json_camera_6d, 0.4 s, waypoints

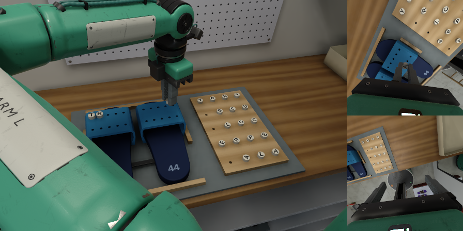R 415 -207 471, -3 72 69, 99 -9 13, 110. L -11 -45 664, -3 73 69, 61 56 -57, 15. Camera 565, 3 -72 -69
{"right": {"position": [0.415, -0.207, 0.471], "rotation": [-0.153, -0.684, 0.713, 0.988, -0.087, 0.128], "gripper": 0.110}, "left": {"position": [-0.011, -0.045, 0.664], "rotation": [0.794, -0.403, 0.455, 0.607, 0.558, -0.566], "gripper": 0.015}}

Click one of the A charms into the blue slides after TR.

{"right": {"position": [0.415, -0.207, 0.471], "rotation": [-0.153, -0.684, 0.713, 0.988, -0.088, 0.128], "gripper": 0.110}, "left": {"position": [-0.136, -0.038, 0.663], "rotation": [0.934, -0.229, 0.274, 0.357, 0.651, -0.670], "gripper": 0.000}}
